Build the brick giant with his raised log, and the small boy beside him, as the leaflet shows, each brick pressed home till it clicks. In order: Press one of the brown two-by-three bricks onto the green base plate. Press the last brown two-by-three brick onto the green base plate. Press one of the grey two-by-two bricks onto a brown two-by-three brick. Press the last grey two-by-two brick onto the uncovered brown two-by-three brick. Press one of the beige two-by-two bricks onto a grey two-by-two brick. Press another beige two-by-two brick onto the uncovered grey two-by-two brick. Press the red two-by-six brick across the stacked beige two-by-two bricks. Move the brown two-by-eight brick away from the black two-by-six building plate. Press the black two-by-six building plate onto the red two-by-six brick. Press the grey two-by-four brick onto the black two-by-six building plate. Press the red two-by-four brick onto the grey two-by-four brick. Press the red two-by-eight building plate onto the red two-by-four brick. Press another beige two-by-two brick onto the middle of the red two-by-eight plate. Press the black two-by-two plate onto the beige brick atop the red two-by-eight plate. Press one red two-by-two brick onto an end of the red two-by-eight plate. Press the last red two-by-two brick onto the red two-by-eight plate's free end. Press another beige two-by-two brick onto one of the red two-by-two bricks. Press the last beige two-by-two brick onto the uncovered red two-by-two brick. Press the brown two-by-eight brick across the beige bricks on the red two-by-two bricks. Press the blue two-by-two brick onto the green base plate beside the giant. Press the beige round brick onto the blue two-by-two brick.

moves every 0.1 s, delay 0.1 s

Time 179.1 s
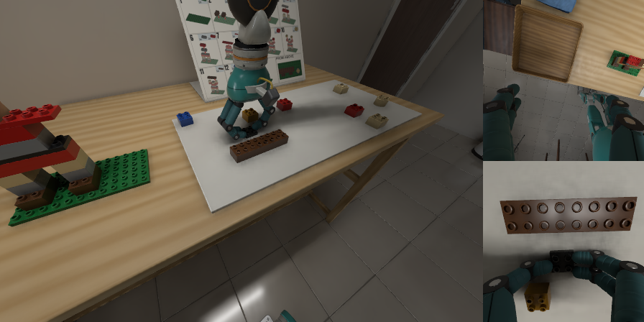C546 R506557329500600500414500449026t500477629i512519629m488519630e569461336 L370469232500600500578500563126t500575645i512426647m488426647e389433163 E461546

R498480500500514500500
R493473497500518500500
R487470493500519499500
R477472490500519499500
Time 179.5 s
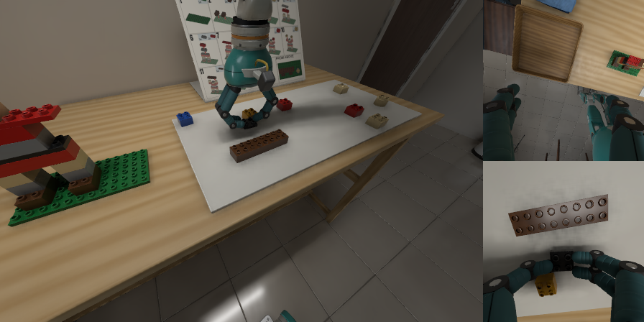C546 R505549328500600500406500465025t500477629i512519630m488519630e571458336 L370469232500600500578500563126t500575645i512426647m488426647e389433163 E461546

R470478486499518500500e473493503
R466480484499518500500
R466481484500519499500
R466482484500519499500
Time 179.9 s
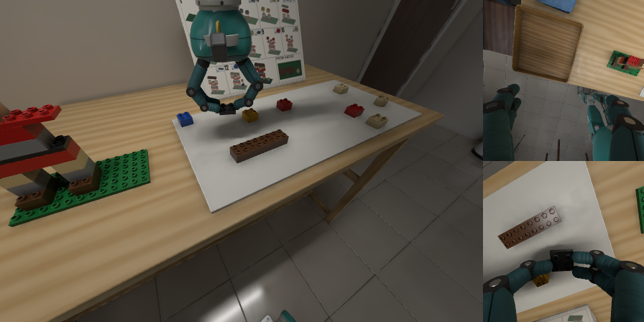C546 R493538323501600500400501493025t500477629i512519630m488519630e560455337 L370469232500600500578500563126t500575645i512426647m488426647e389433163 E461546

R465481484500519500500
R465481484500519500500
R466482484500519500500
R466482484500519500500e467492494
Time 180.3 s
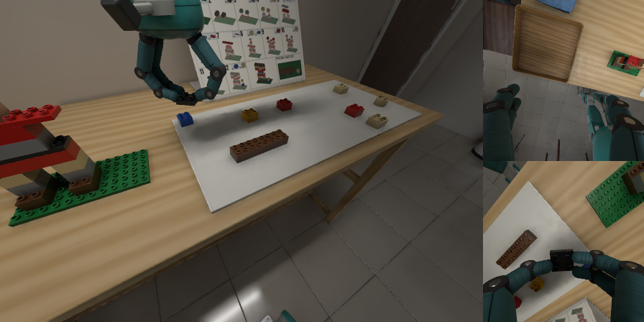C546 R475529315502600500403502526025t500477629i512519630m488519630e542453336 L370469232500600500578500563126t500575645i512426647m488426647e389433163 E461546

R466482484500519501500e466491492
R466482484500519500500e467492490
R466481484500519500500
R465482484500518500500
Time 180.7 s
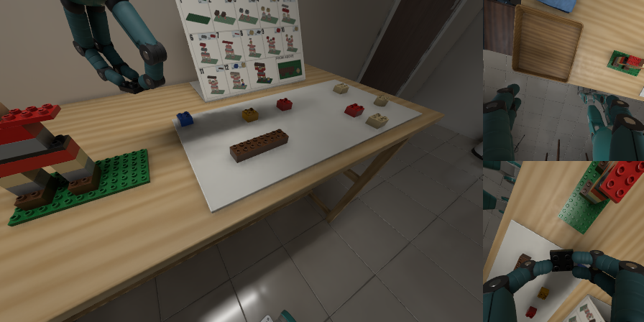C546 R460521308502600499415502553025t500477629i512519630m488519630e527449332 L370469232500600500578500563126t500575645i512426647m488426647e389433163 E461546

R465485483500518500500
R464488483500519501500
R463492482500519501500
R463497483500519500500e465498477
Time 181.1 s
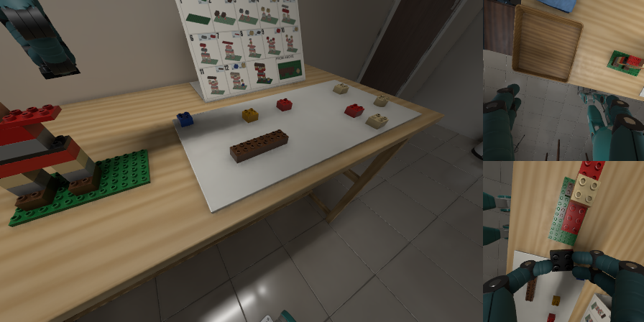C546 R447515302502600499431502572025t500477629i512519630m488519630e515448326 L370469232500600500578500563126t500575645i512426647m488426647e389433163 E461546

R464500483500518500500
R468502485500515500500
R475503488500512501500
R484505493500507501500
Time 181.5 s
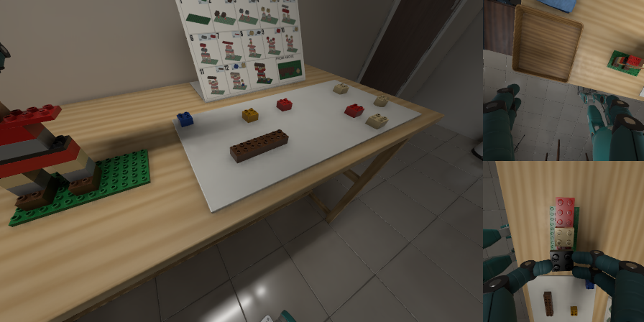C546 R430515294502600498454503589025t500477629i512519630m488519630e499449314 L370469232500600500578500563126t500575645i512426647m488426647e389433163 E461546

R491507497
R497506499
R499503499
R500501500
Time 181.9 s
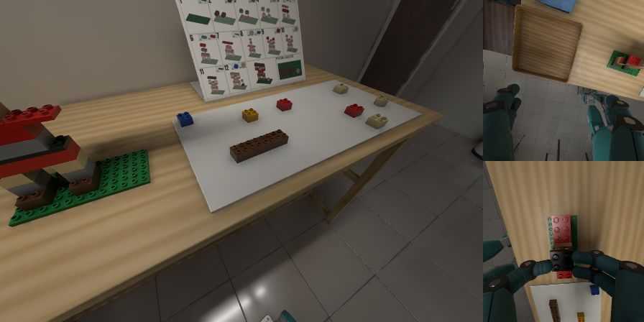C546 R426517292502600498458503591025t500477629i512519630m488519630e497451312 L370469232500600500578500563126t500575645i512426647m488426647e389433163 E461546

hold
hold
R501503501501500499500
R501506501501500498500
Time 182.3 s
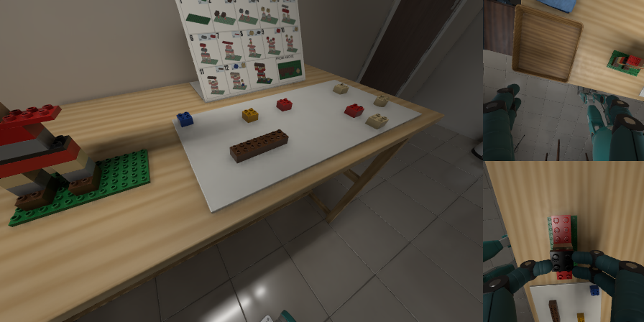C546 R426518293501600498458502591026t500477629i512519630m488519630e497451312 L370469232500600500578500563126t500575645i512426647m488426647e389433163 E461546

R501507501
R501506501
hold
R500501500
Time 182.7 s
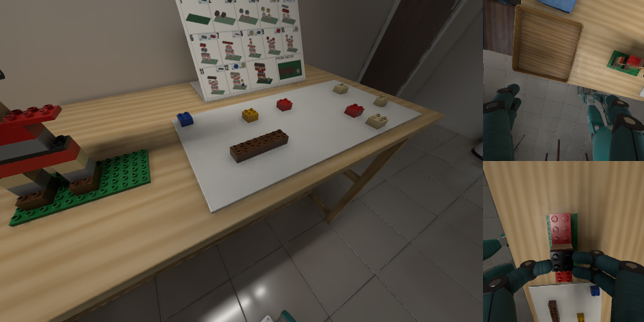C546 R427520293503600499458502591026t500477629i512519630m488519630e496452312 L370469232500600500578500563126t500575645i512426647m488426647e389433163 E461546

hold
Rt500510495i500494498m500492496
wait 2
R500504500
R500507500
R500508501
R500509501
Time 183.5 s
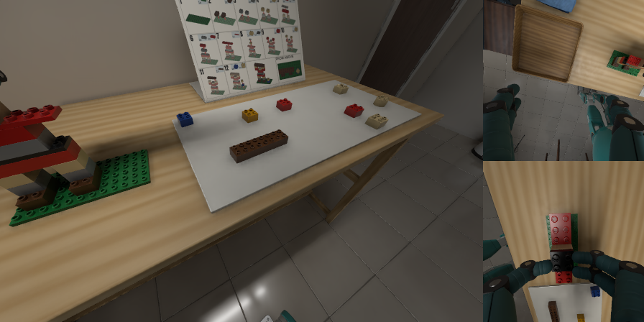C546 R427521293503600499458502591026t500477629i512519630m488519630e496453312 L370469232500600500578500563126t500575645i512426647m488426647e389433163 E461546

hold
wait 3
R500503500t500507497i500496499m500494498
R500499500t500502499i500499500m500498500
Rt500499500i500501500m500501500
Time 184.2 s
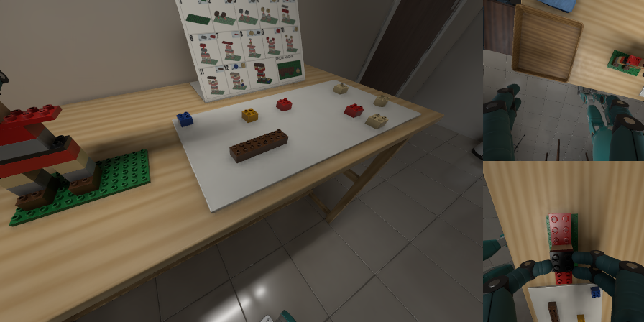C546 R427521293503600499458502591026t500477629i512519629m488519630e496453312 L370470232500600500578500563126t500575645i512426647m488426647e389433163 E461546

R500499500t500497500i500502500m500502500
Rt500496500i500504500m500504500
Rt500494500i500506500m500507500
Rt500494500i500509500m500509500
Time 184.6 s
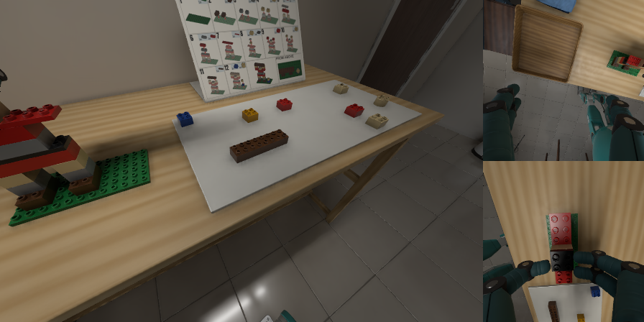C546 R427521293503600499458502591032t500473629i512522629m488522630e496453312 L370469232500600500578500563126t500575645i512426647m488426647e389433163 E461546

Rt500496501i500507501m500507501
Ri500505501
R500499500
R500491500m500501500
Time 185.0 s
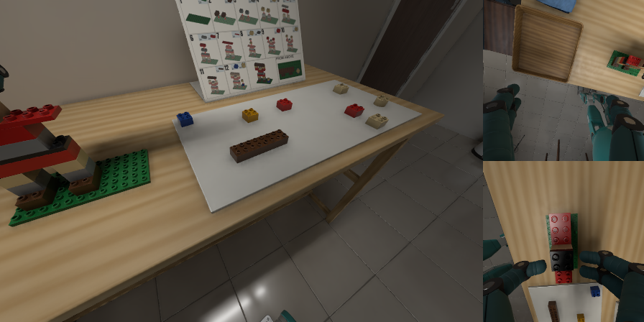C546 R427521293503600499458502591044t500468629i512530630m488529631e496453312 L370469232500600500578500563126t500575645i512426647m488426647e389433163 E461546

R500483500m500501500e500487499
R500477500
R500476499
R500485499
